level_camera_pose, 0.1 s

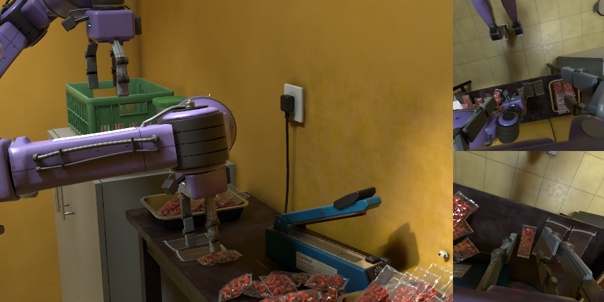R -52 528 1358, 8 100 4, -46 0 89, 50. L -235 212 1381, 0 100 0, -40 0 92, 128. Camera 586, -1 24 97, 100 2 0
R487632589508600504454500589050 L441553595500600500460500592128

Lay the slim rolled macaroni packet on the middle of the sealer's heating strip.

R487637589508600504453500588050
